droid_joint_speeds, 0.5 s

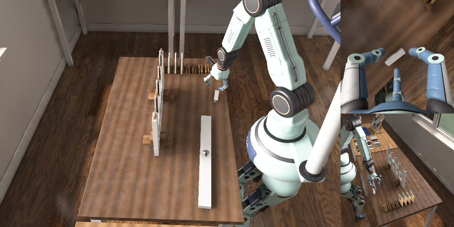R joints 56 28 131 6 1 105, 214 -378 95, 10 -29 -95, -97 -24 -3, 59, tips 0 -37 146, 33 19 147, -33 19 146. Torso joints 303. Base. Camera 414 805 1097, 2 -69 -72, -100 -3 0

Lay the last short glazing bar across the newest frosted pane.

[0.16, 0.19, -0.25, 0.44, 0.60, 0.12, 0.58, 0.000, 0.000, 0.000, 0.000, 0.000, 0.000, 0.000, 0.000, 0.000, 0.000, 0.000, 0.000, 0.000]
